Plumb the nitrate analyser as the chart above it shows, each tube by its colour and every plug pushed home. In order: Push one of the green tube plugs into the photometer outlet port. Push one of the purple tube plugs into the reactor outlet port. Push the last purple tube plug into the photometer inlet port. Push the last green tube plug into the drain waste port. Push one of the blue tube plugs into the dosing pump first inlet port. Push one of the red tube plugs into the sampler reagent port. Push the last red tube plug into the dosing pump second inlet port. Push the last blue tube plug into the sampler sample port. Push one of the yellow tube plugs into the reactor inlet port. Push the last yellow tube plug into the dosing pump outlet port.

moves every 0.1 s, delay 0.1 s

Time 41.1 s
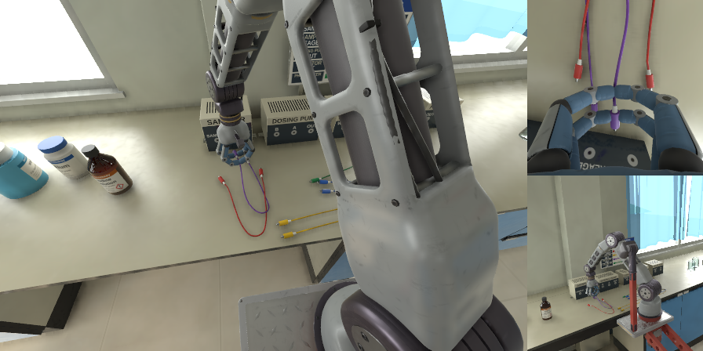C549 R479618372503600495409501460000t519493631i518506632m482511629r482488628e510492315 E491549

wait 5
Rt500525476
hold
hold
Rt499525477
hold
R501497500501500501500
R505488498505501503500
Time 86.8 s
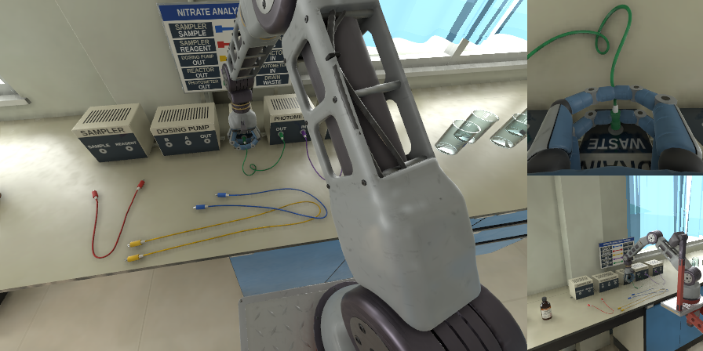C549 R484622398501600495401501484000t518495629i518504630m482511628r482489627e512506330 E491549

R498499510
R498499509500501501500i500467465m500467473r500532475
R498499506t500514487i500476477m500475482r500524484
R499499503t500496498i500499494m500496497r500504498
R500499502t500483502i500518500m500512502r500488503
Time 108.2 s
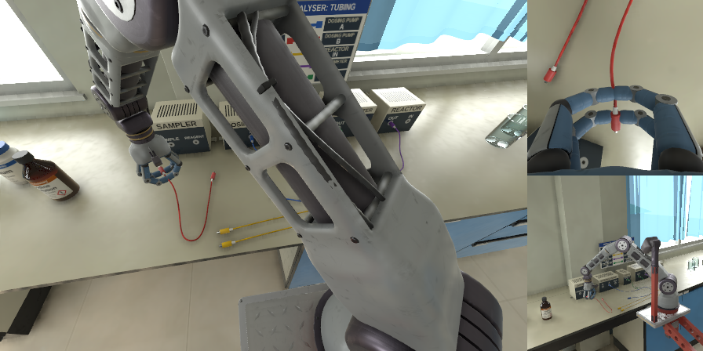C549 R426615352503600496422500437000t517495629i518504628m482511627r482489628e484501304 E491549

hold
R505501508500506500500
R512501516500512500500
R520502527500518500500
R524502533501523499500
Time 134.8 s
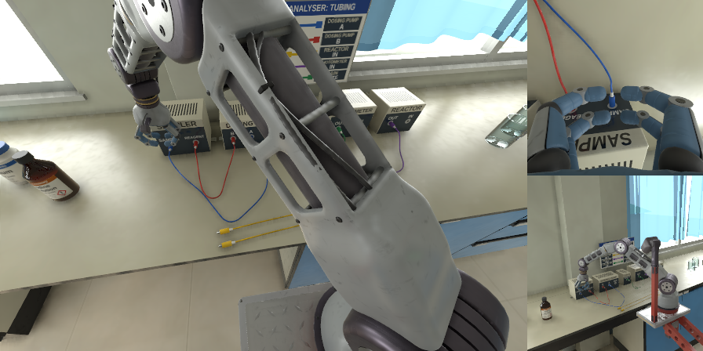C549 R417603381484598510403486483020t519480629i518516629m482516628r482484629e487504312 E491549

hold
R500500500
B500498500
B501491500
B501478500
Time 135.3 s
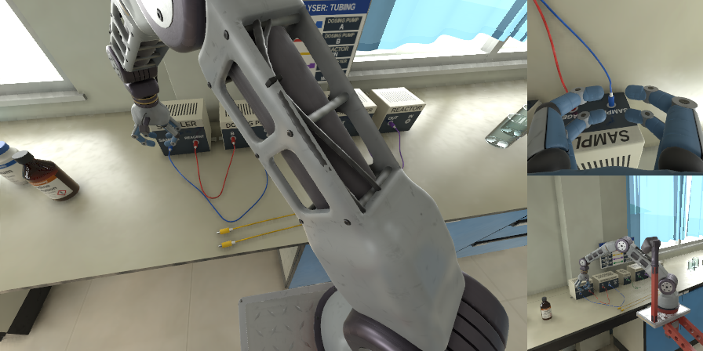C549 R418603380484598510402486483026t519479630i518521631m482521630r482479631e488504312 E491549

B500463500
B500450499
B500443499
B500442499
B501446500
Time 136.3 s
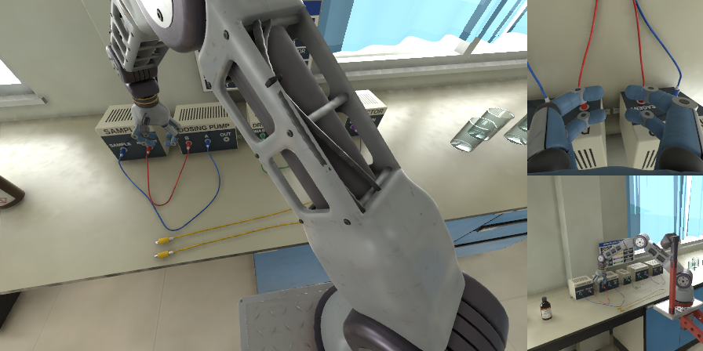C549 R417603380484598510402485483026t519479630i518521631m482521630r482479631e487504312 E491549

hold
hold
hold
R502500491505494503500
R504501482510488505500
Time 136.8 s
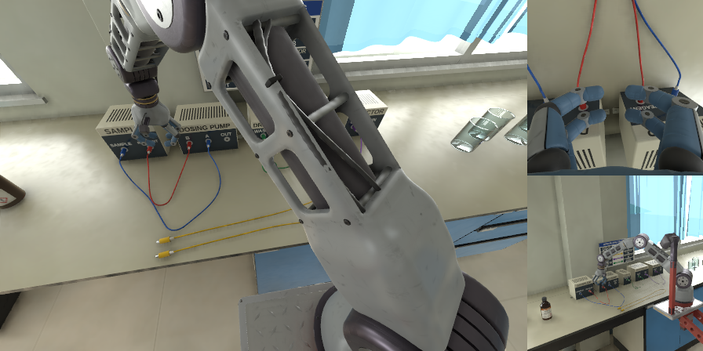C549 R418603379482598512403485480026t519479630i518521631m482521630r482479631e488502310 E491549

R506500471513481506500
R507502465514476504500
R508500459514473502500
R508501459513472499500
R507501459510472495500
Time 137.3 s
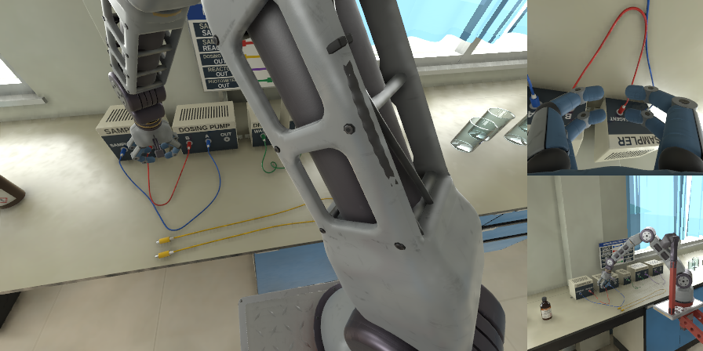C549 R421604361469592525422490438026t519479630i518521631m482521630r482479631e495488297 E491549

R506501460507472491500
R506501460503472488500
R506501460501472486500
R506501460500472486500
R506501460500471486500
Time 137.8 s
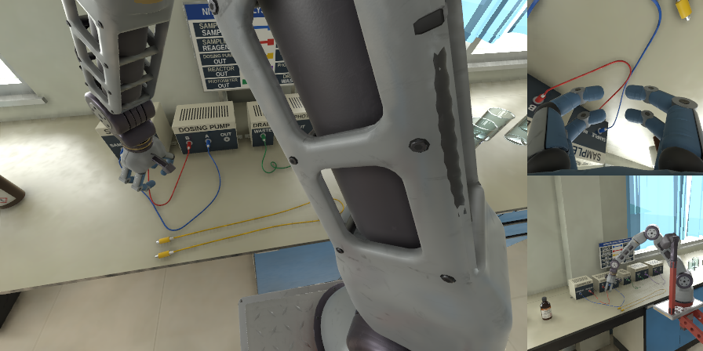C549 R424604339477596517463508408026t519479630i518521631m482521630r482479631e496484287 E491549

R506501460499471486500
R506502460498470486500
R506505459497470487500
R506510459496472488500
R506520463495478489500
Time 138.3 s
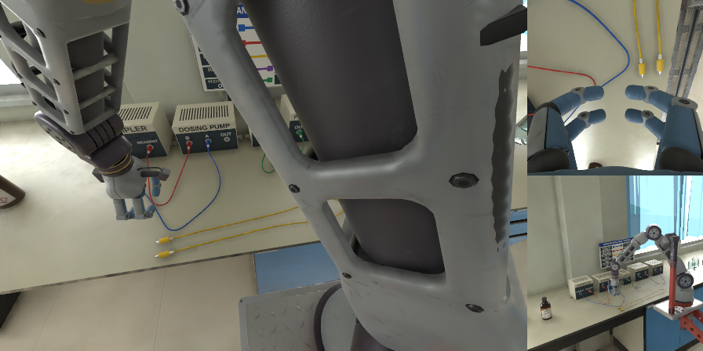C549 R427607317495600507518508402026t519479630i518521631m482521630r482479631e493483280 E491549

R505529470496485491500
R503530479497492494500
R502523488498497496500
R501513495
R500505499
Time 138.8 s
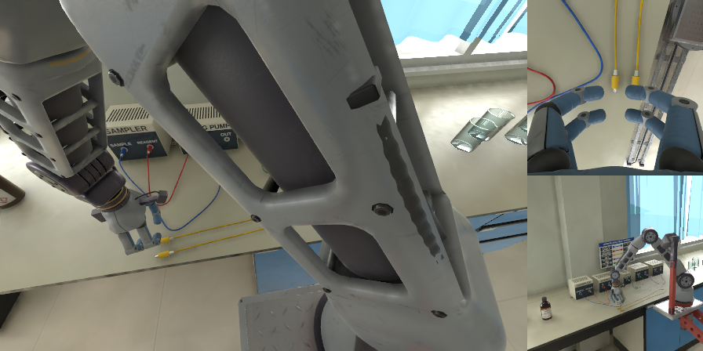C549 R429619307505600502532500405026t519479630i518521631m482521630r482479631e485489280 E491549

hold
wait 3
R499499500
hold
hold
hold
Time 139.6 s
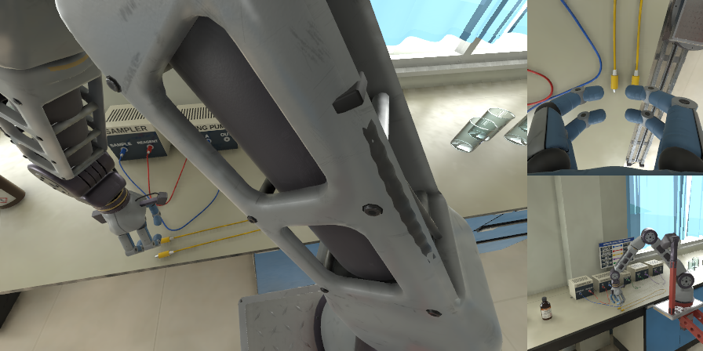C549 R429619307505600502532500405026t519479630i518521631m482521630r482479631e484489280 E491549

R506505502498501499500t500503500i500497500m500497500r500503500
R512511504495502499500t500506498i500494497m500494497r500506497
R516515506494503499500t500502500i500499500m500499500r500501500
R517516505495503498500t500501500i500497499m500497499r500503499
R515517505495503498500t500506498i500490496m500490496r500510496
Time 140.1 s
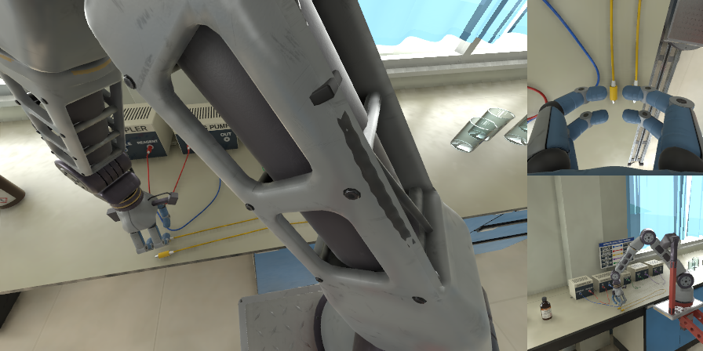C549 R435625309507600495529493404019t519482630i518517630m482518630r482482630e484491285 E491549

R511517503495502499500t500499500i500499500m500499500r500501500
R507516502497501499500t500498501i500503502m500503502r500497502
R503514501t500499502i500502503m500502503r500498503
R501511501t500504501i500497502m500497502r500503502
R500510500t500506500
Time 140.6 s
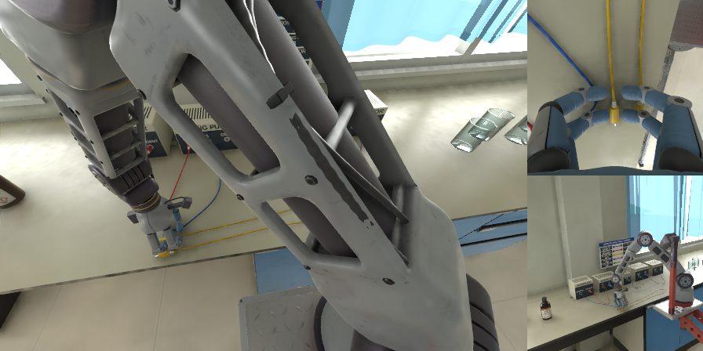C549 R438633310508599490527488404014t519485631i518514631m482515631r482485631e481495289 E491549

R500506500t500506500i500495500m500495500r500505500
Ri500495500m500501500r500501500
Rt500503500i500495499m500501500
Rt500503500i500495500
Rt500504500i500495500
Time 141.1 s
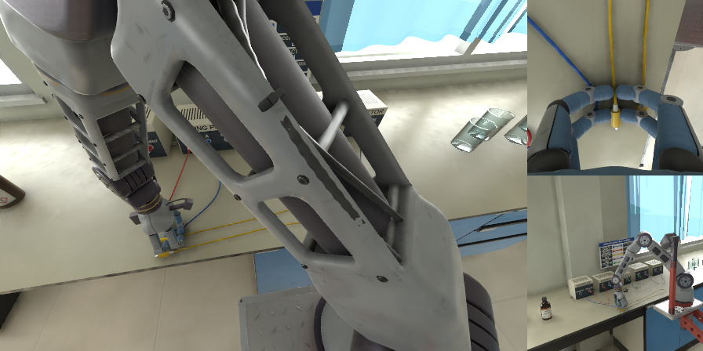C549 R438633310508599490527488404000t519492631i518507631m482514630r482487631e480495290 E491549

Rt500504500i500495500
Rt500504500i500494500
Rt500505499i500496499
R500503499t500506495i500490493m500492497r500509496
Rt500516486i500476479m500478485r500523484
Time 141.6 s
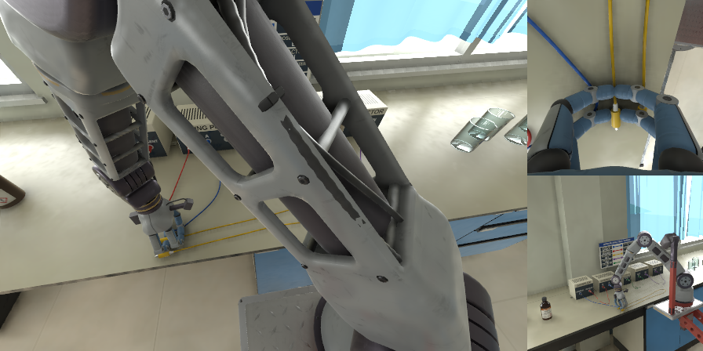C549 R438633310507599490527488404000t519493633i518506633m482513630r482487631e480495290 E491549

Rt500524477i500466464m500468473r500533471
Rt500526474i500464460m500467469r500535467
Rt500526475m500467470r500535468
hold
R500499499i500464461
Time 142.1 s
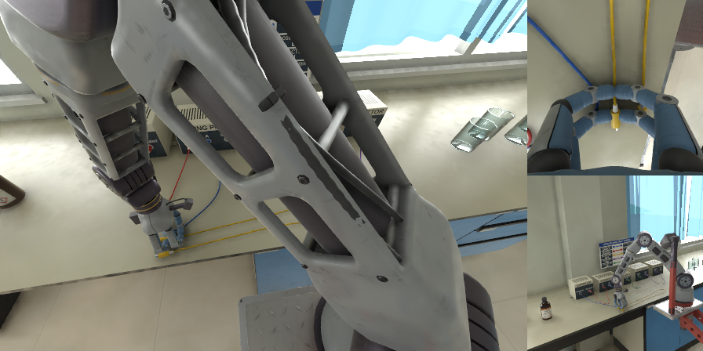C549 R438633310507599490527488404000t519493632i518506632m482512629r482489630e480495290 E491549

R500495499
R500488499502500500500r500534469
R500481500504500501500m500466470
R500473500505500501500
R500467500506500501500
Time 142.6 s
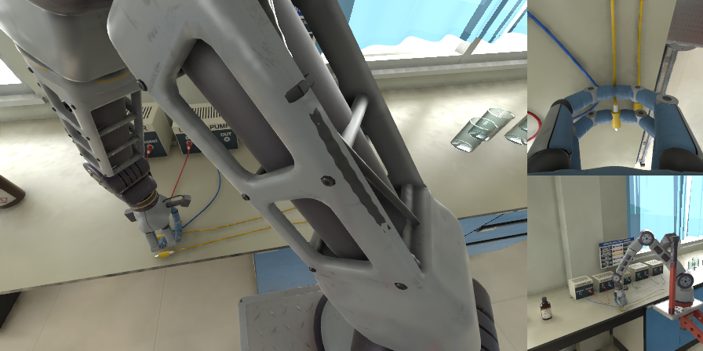C549 R438626310507600494527493404000t519493632i518506632m482512629r482489630e485490286 E491549

R500467499506500502500
R500473500505500502500
R500485501
hold
hold
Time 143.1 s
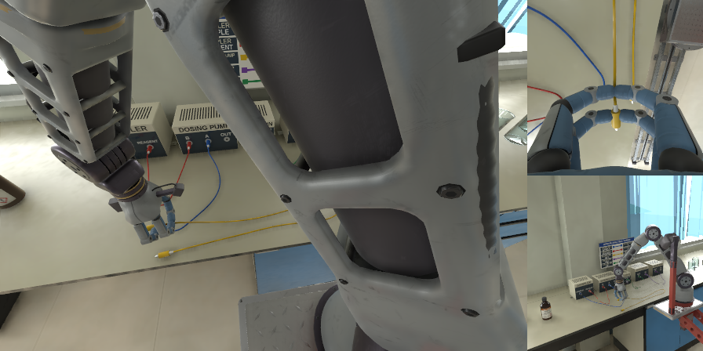C549 R438615310504600501527500404000t519493632i518506632m482512629r482489630e492484280 E491549

hold
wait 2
R500508500498500499500
R500517500496500498500
R500524500495500498500
R500525499495500499500
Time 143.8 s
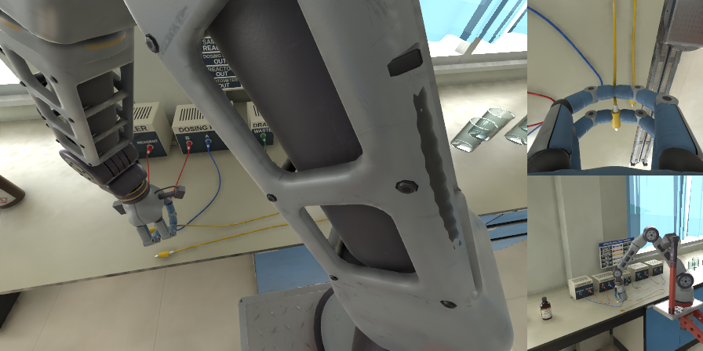C549 R438621310507600496527495404000t519493632i518506632m482512629r482489630e488487284 E491549

R499526500495500499500
R499525500495500499500
R500521500
R501515500
R500511500
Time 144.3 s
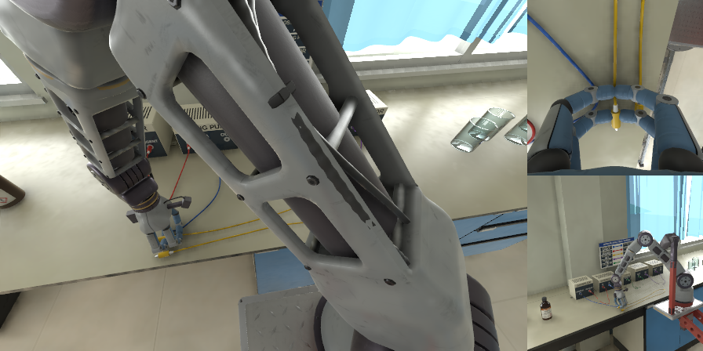C549 R438632310508599490527488404000t519493632i518506632m482512629r482489630e481495289 E491549

R500509500
R500506500
hold
R500504499500500499500
hold
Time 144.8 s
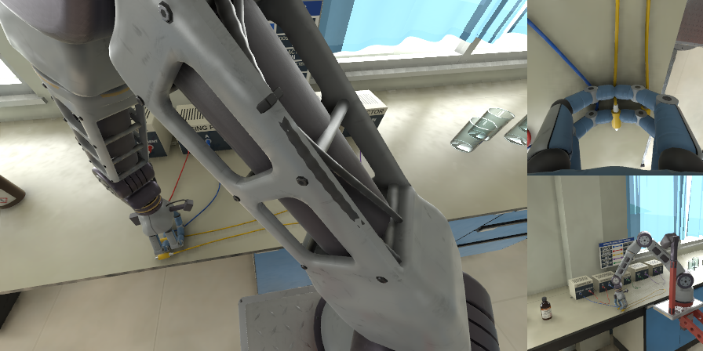C549 R438634310507599491526489404000t519494632i518506632m482512629r482489630e480495289 E491549

hold
R500503499
R500500499
R500495500
R500489500502500500500
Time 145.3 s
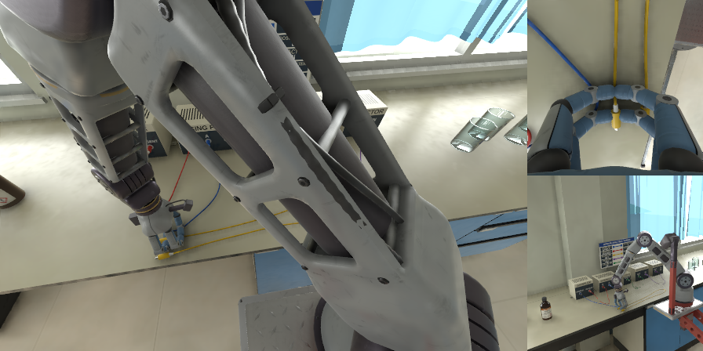C549 R438633310508599491526489404000t519494632i518506632m482512629r482489630e481495289 E491549

R500482500504500501500
R500474499505500501500
R500470500505500501500
R499471500505500501500
R500476500504500501500
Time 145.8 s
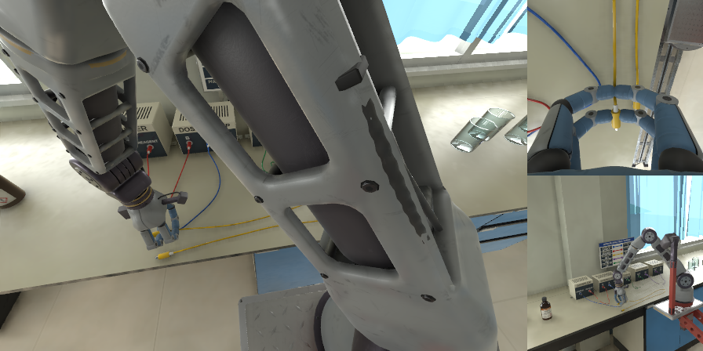C549 R438620310505600499526498403000t519494632i518506632m482512629r482489630e488487282 E491549

R500486500
R500495500501500500500
hold
hold
hold
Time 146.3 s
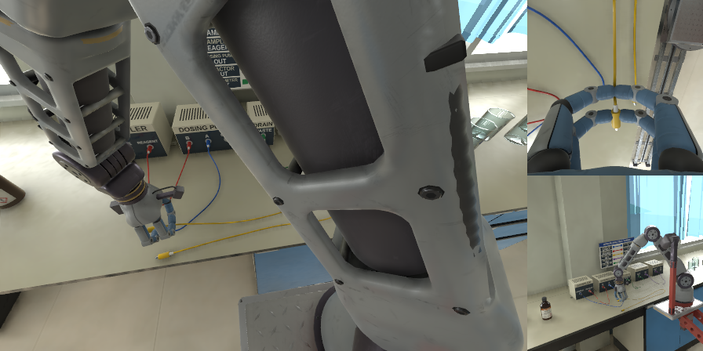C549 R438617310505600501526500403000t519494632i518506632m482512629r482489630e491485281 E491549

R510496504502502504500
R521492509505505509500
R533486515506508511500
R540484520506511510500
R546484522506512509500
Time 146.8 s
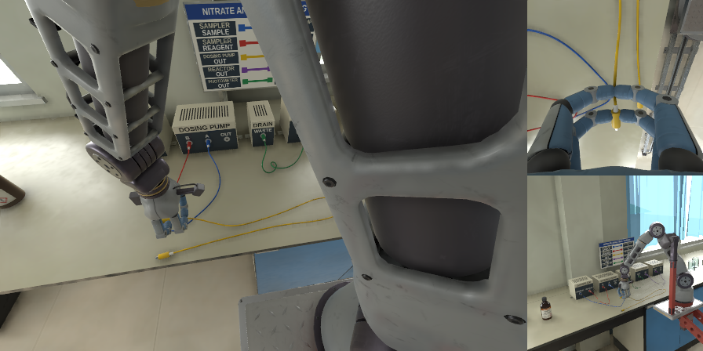C549 R450612316492599509515510402000t519493632i518506632m482512629r482489630e505477279 E491549

R548486523506513507500
R549489523504513505500
R548491524503513502500
R548495525501513500500
R549498525500513499500
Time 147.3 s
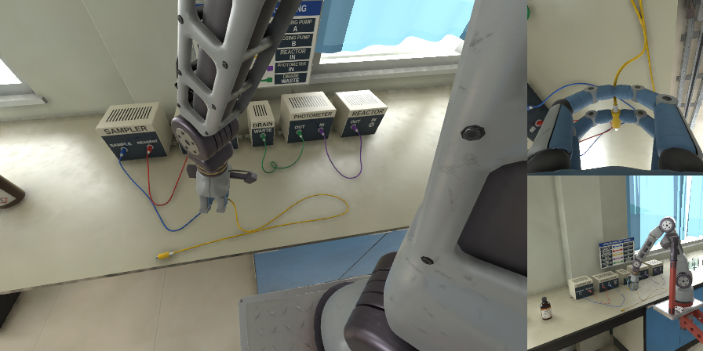C549 R475606329487597518490517402000t519493632i518506632m482512629r482489630e523471276 E491549

R549500524500514498500
R548501524500514498500
R549502525500513498500
R549502525500513498500
R549502525500514498500
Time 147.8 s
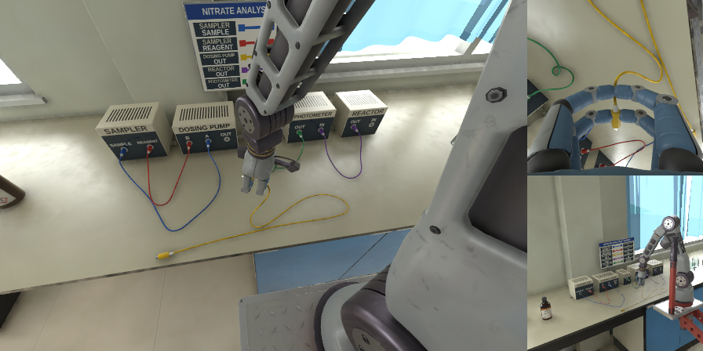C549 R502607342494598520467517407000t519493632i518506632m482512629r482489630e531470279 E491549

R549502525500514499500
R549502526501513499500
R548502526501513499500
R548502525501513499500
R549502525501514499500
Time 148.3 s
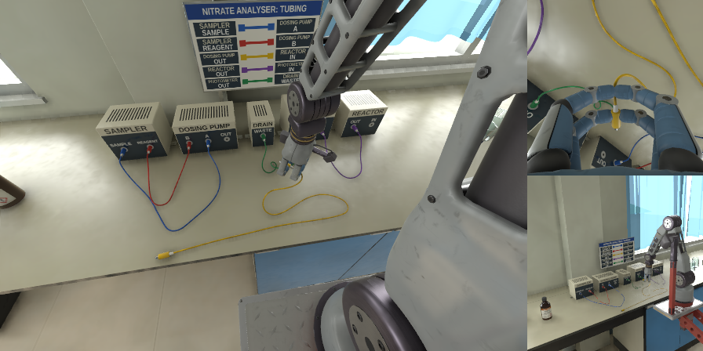C549 R528608354499598521445517418000t519494632i518506632m482512629r482489630e538471286 E491549

R549502525502514499500
R549502525502513499500
R549502525502513499500
R549503526503513499500
R548503525503513499500
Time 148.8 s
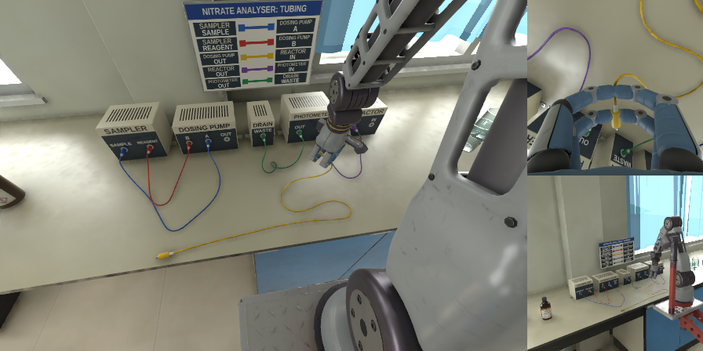C549 R555609367505597524427520434000t519494632i518506632m482512629r482489630e547474295 E491549

R548502525503514499500
R549502525504514500500
R549502525504513500500
R549502525503513500500
R549502525501513500500
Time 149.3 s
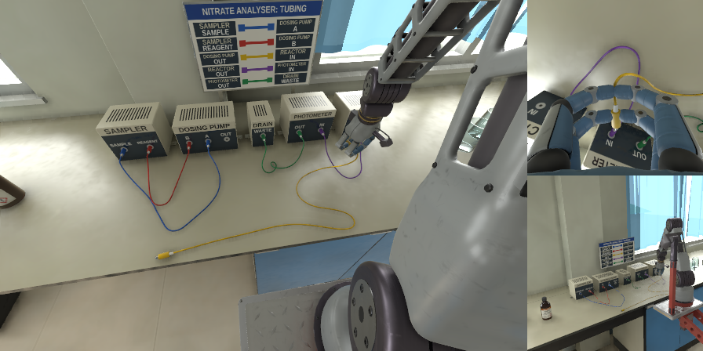C549 R581610380511596527414523455000t519494632i518506632m482512629r482489630e558480304 E491549

R549502525497513502500
R549502526494513503500
R549503527492513504500
R548504527490513505500
R542508529490511506500
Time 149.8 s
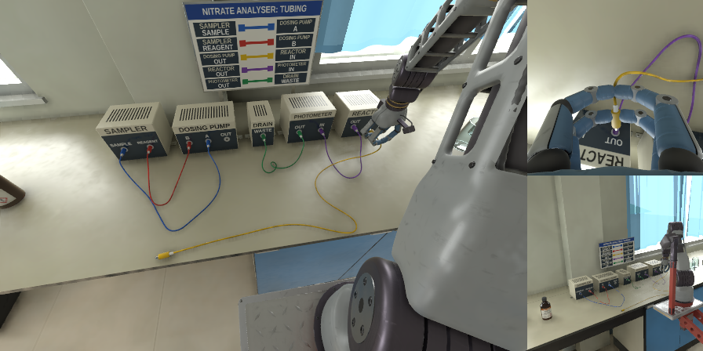C549 R607611393509599513404512475000t519494632i518506632m482512629r482489630e572492318 E491549

R532512532490509505500
R519516532490506504500
R509519530492504504500
R502518525495502503500
R499515520497500501500
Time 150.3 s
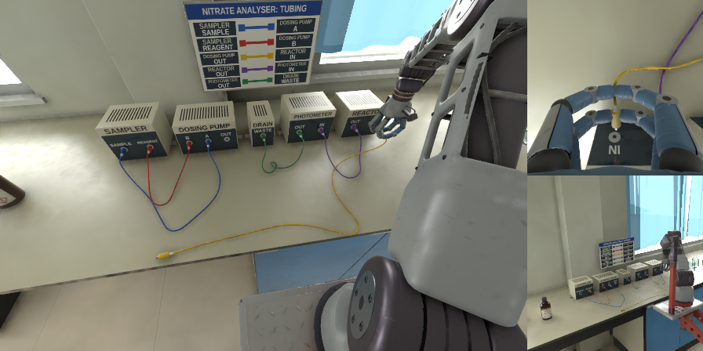C549 R617620408501600496401501484000t519494632i518506632m482512629r482489630e581514335 E491549

R498508511
hold
hold
R500500500
hold
hold
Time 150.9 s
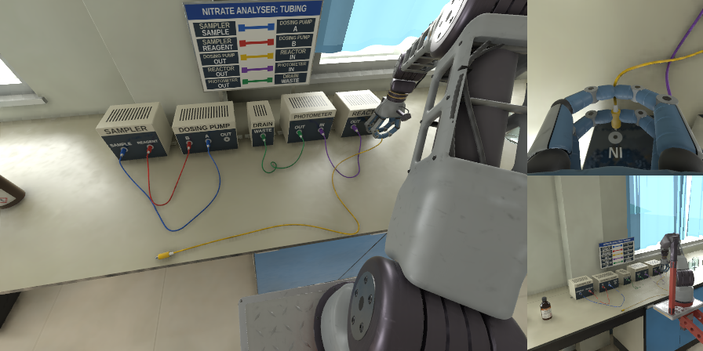C549 R616622411501600496401501484000t519494632i518506632m482512629r482489630e581517338 E491549

R500500503
R500500505
R500501506
R500500507
R500500507
R499500506
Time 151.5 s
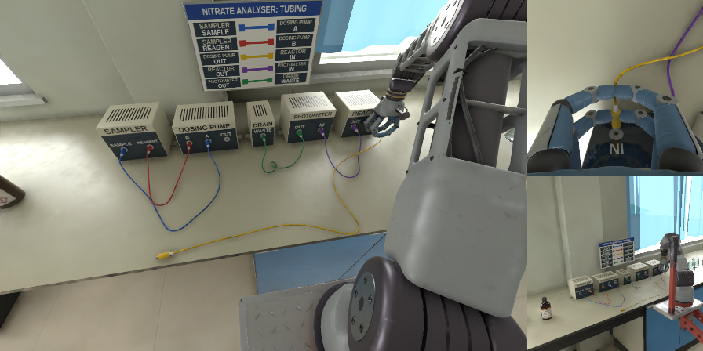C549 R616622414501600495401501484000t519494632i518506632m482512629r482489630e581520339 E491549

R499500505
R499500505
R499500507
R498500510500500500500
R498500511
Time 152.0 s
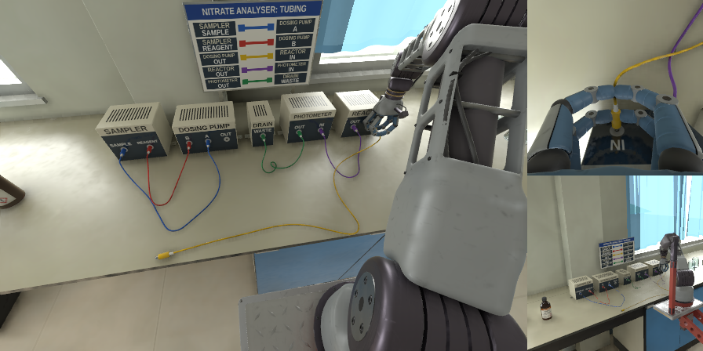C548 R616622416501600495401500484000t519494632i518506632m482512629r482490629e581522340 E491549

R498500512
R497500513
R497501512
R497501512
Rt500525476m500466471r500532471
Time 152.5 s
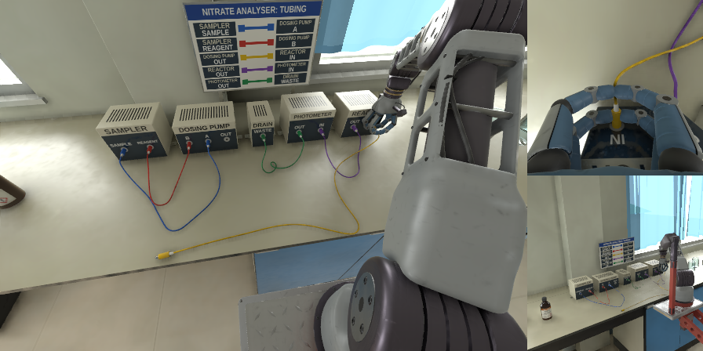C548 R616622417501600495401500484000t519494632i518506632m482513629r482490629e581523342 E491549

R499501508t500517484i500474474m500474481r500524481
R499501505t500498495i500497492m500494496r500504496
R499501504t500483500i500517498m500511501r500487501
R499501503t500481501i500521499m500514502r500484502
Rt500484502i500521502m500515502r500483502
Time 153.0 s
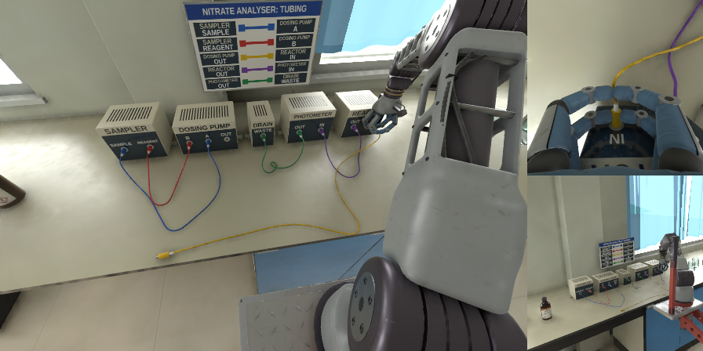C549 R616621418501600496401501484012t519484630i518512629m482517629r482484629e581523341 E491549

R500500498t500494500i500509501r500488501
Rt500500499m500503500r500492500
Rm500499500r500498500
Ri500499500m500497500r500503500
Rr500505500
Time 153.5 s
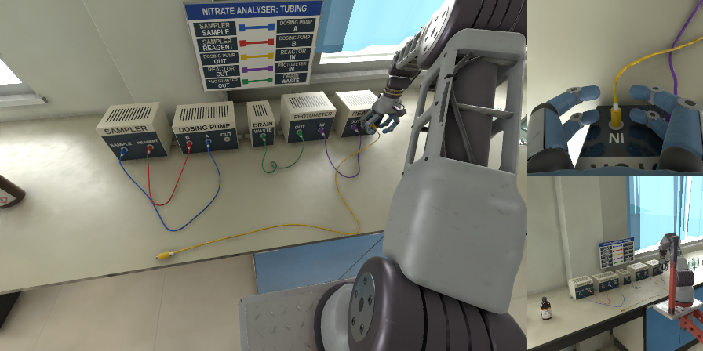C549 R616622417501600495401501484035t519475631i518526630m482527630r482470631e581523341 E491549

R500499500t500502500m500499500r500501500
R500490496504500498500t500503500i500496500m500496500r500503500
R501479491509500496500m500496500r500505500
R500467485512500495500t500502500
R496464481511499495500t500498500i500500501m500499500r500501500
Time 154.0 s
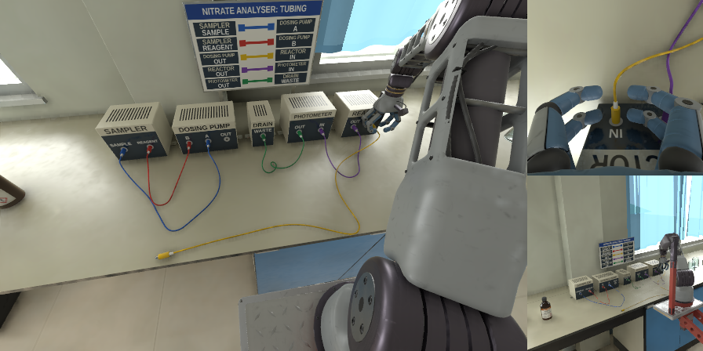C549 R616616415505600503401506484029t519477631i518522630m482523630r482476630e578510334 E491549

R485466475511495495500t500504498i500492497m500492497r500507497
R472475471511492495500t500499500i500499500m500499500r500501500
R461486469510489494500t500501499i500497499m500497499r500503499
R454496469509488494500t500500501i500503502m500503502r500499502
R452501469508487495500r500499501
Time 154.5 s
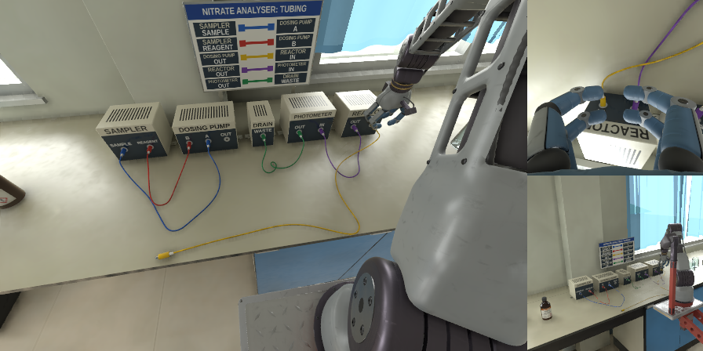C549 R603603402513596524406520474025t519478630i518519629m482519629r482480629e566487314 E491549

R452501469506487496500i500502501
R453501470503487497500m500501500
R453500471500487498500
R453500471497487499500
R453500471495487500500
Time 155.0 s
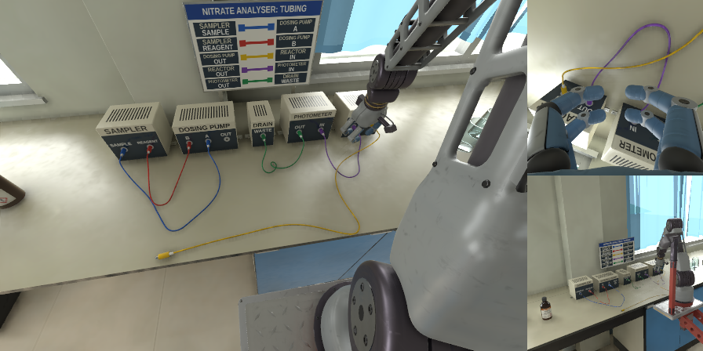C549 R578603387512593534416528454026t519479631i518521631m482521631r482479630e554477301 E491549

R453501472495487500500
R453501472495487500500
R453501472495487500500
R453500471496487500500
R453500471497487500500
